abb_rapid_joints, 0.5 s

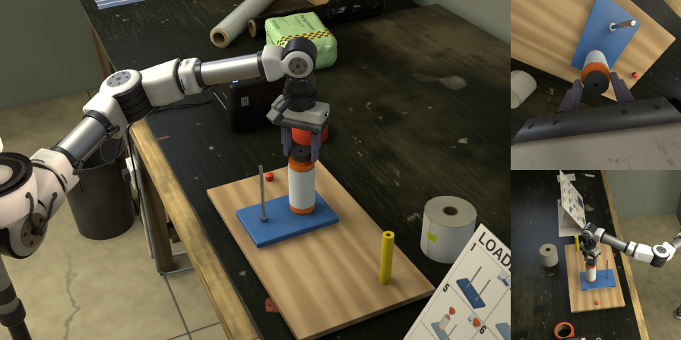R joints -60 100 81 74 83 101 108, 794 235 192, 0 1 -100, -84 54 1, 52. Torso joints 611. Camera 605 -952 995, 6 82 -57, 99 -11 -6
MoveAbsJ [-60.2,100.4,81.3,73.6,83.1,101.5,107.8], vmax, fine, tool0;
g_MoveTo 51.9;
Set_torso [610.5];

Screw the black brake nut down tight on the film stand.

MoveAbsJ [-60.4,102.0,83.5,73.4,80.7,99.8,50.3], vmax, fine, tool0;
